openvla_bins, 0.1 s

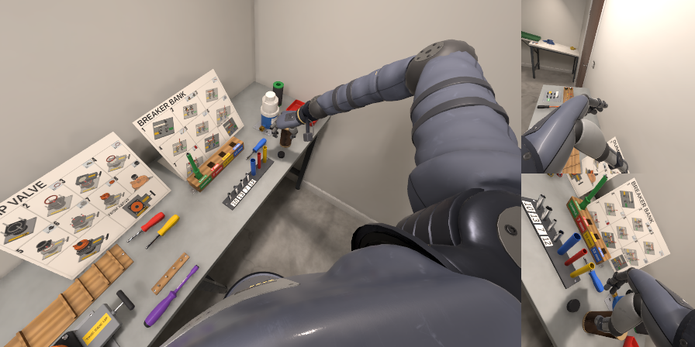R 98 -160 828, 6 31 95, -97 -20 13, 50, tips 15 14 124, 23 79 125, 6 79 125, -10 40 66, -21 39 60. L -506 -3 179, -65 -15 74, 63 -65 42, 96, tips 15 12 123, 21 -106 124, 4 -106 125, -13 -107 122, -28 -104 102. Base. Head -22 57. Camera 1613, 0 -54 -84

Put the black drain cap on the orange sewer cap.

128 130 132 128 128 128 132 128 128 128 128 128 128 128 128 128 128 128 128 128 128 128 128 128 128 128 128 128 255 128 128 128 128 128 128 128 128 128 128 128 128 128 128 128 128 128 128 128 128
